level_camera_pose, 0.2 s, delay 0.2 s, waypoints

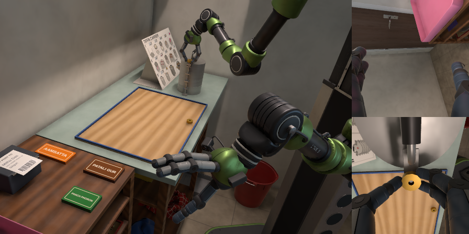R 130 454 1439, 1 100 -1, 96 -1 -27, 20, tips 0 -19 144, 12 17 145, -12 18 146. L 37 370 368, -87 34 -36, 31 94 13, 126, tips 0 75 145, 12 -74 147, -12 -74 147. Base. Camera 663, 6 49 87, 99 -12 0
R532613610501600499596499473020t500500500i500500500m500500500 L509592342413534464531594513126t500500500i500500500m500500500 B500500500

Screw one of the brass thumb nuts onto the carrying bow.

R532613610500600500574500432007t500499500i500501500m500501500
